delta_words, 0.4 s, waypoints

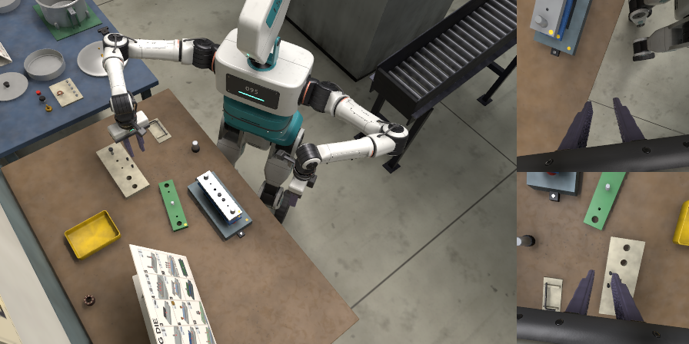R -357 1307 861, 0 100 -1, -80 0 -60, 33. L 217 1271 668, 0 100 0, 40 0 92, 40. Base. Camera 1453, 6 86 51, 100 -7 0

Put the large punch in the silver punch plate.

R left 112 down 41 away 55 tipaway 0 L right 0 tipaway 0 B500500500
